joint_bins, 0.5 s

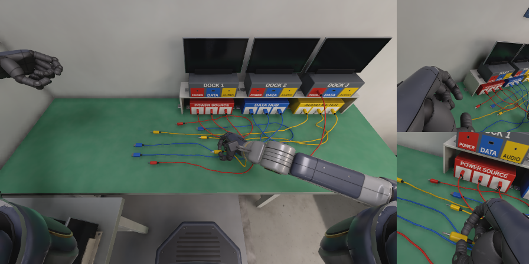R joints 67 64 -113 126 28 -50 83, 396 -76 881, -2 47 -88, 100 3 0, 1, tips 18 36 106, 18 58 108, 6 44 63, -10 42 57, -22 41 51. L joints 67 72 -35 62 107 -103 8, 479 385 1139, -16 -82 -56, -98 19 0, 12, tips 18 -28 107, 17 -66 108, 6 -43 74, -10 -40 66, -21 -39 59. Torso joints 559. Base. Head 0 54. Camera 106 1 1411, 59 0 -81, 0 -100 0

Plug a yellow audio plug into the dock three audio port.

180 173 153 131 184 143 118 1 128 128 128 128 128 128 128 128 128 128 128 128 128 128 128 128 128 128 128 128 128 128 31 128 128 128 128 128 128 128 128 128 128 128 128 128 128 128 128 128 128 128 128 128
